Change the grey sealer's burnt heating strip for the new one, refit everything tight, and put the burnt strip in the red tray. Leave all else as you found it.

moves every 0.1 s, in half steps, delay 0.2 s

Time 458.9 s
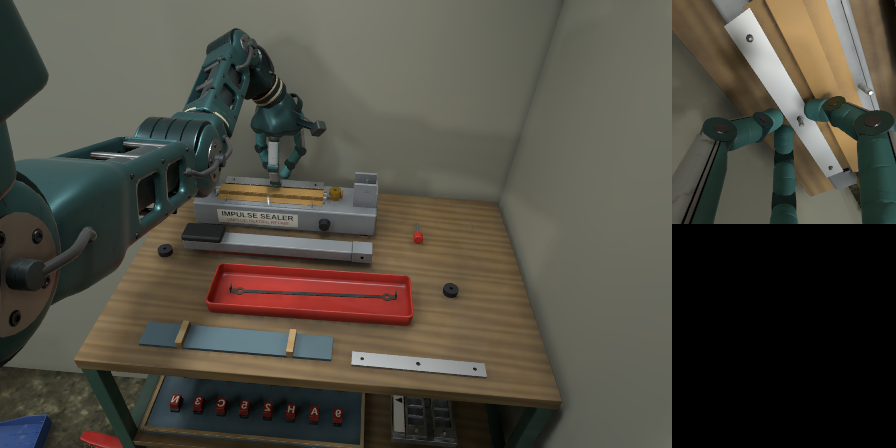C539 R476623447499600496410498456016t500490653i525515652m491505652e455573376

R499462498i503502501e497462499
R500450500i498499499e498454501
R500444500e498452501
R500446500i497498498e498452501
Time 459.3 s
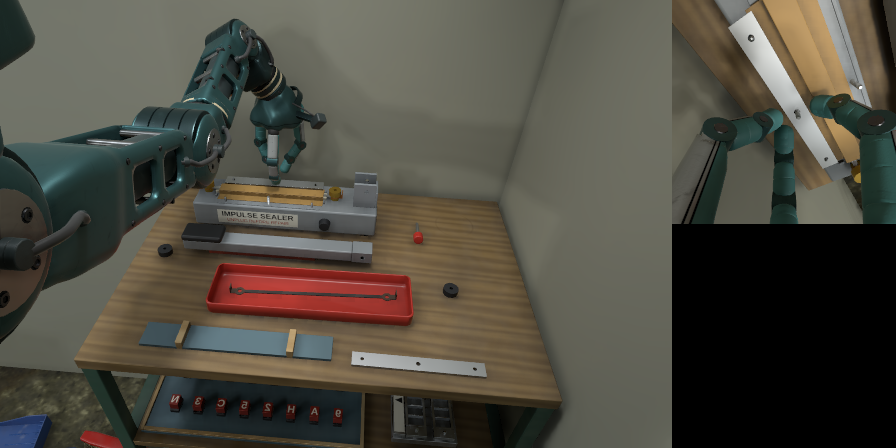C539 R476618447499600496410497456020t500490653i530518654m491505652e455568376

R500450500i498499499e498452501
R500456500e498454501
R500456500e498456501
R500458500e498458501
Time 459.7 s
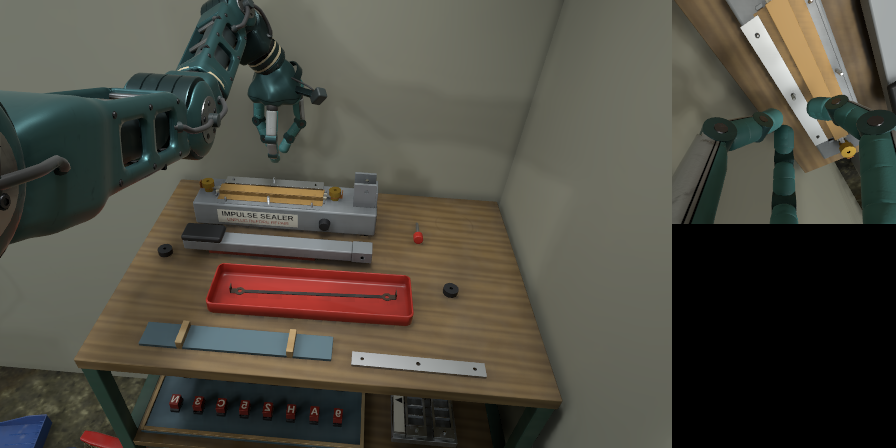C539 R476607447499600496410497456018t500490653i527516653m491505652e455558376

R500458500e498458501
R500460500e498458501
R500456500e498458501
R500460500e498460501
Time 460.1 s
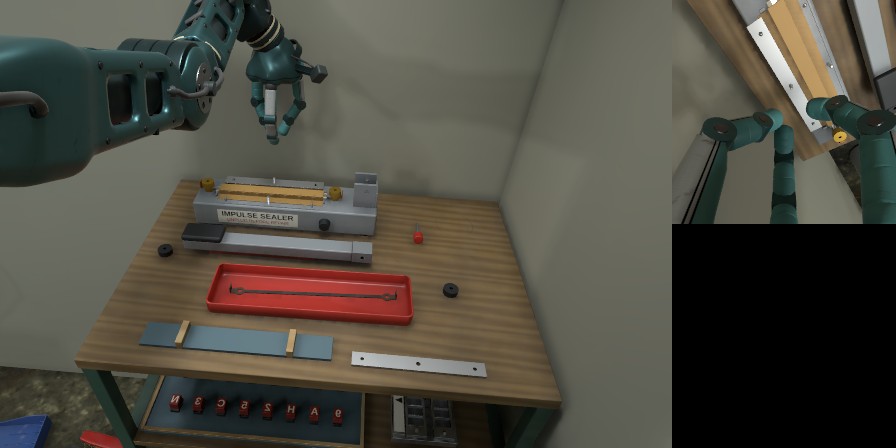C539 R476598447499600496410497456018t500490653i527516653m491505652e455549376

R500462500e500460500
R500468500e499460498
R500478500e499468498
hold
